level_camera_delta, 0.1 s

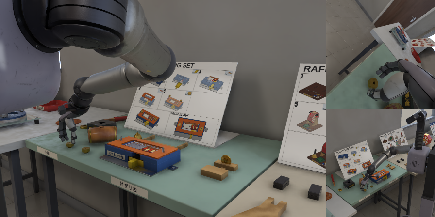R -317 287 904, 0 100 0, -76 0 65, 37, tips 13 15 105, 20 64 105, 5 64 105, -8 34 56. Base. Camera 315, 0 20 98, 100 2 0

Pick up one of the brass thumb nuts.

R500513500500500500499t500500500i500500500m500500500r500500500 B500500500
